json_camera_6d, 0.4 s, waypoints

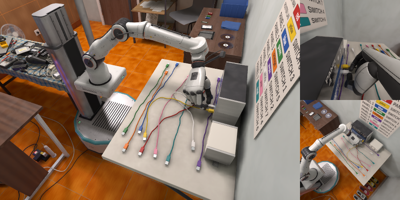R 282 31 866, 44 82 37, -60 57 -56, 0, tips 24 51 154, 26 83 156, 9 62 98, -14 58 87, -30 55 79. Base. Camera 698, -5 -68 -73
{"arm": {"position": [0.282, 0.031, 0.866], "rotation": [0.672, -0.024, -0.740, -0.597, 0.574, -0.561], "gripper": 0.000, "thumb": [0.024, 0.051, 0.154], "index": [0.026, 0.083, 0.156], "middle": [0.009, 0.062, 0.098], "ring": [-0.014, 0.058, 0.087], "little": [-0.030, 0.055, 0.079]}, "base": [0.000, 0.000, 0.000]}

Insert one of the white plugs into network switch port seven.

{"arm": {"position": [0.276, 0.032, 0.867], "rotation": [0.682, -0.034, -0.731, -0.581, 0.582, -0.569], "gripper": 0.006, "thumb": [0.024, 0.047, 0.155], "index": [0.025, 0.086, 0.157], "middle": [0.009, 0.062, 0.105], "ring": [-0.014, 0.058, 0.092], "little": [-0.030, 0.055, 0.088]}, "base": [0.000, 0.000, 0.000]}
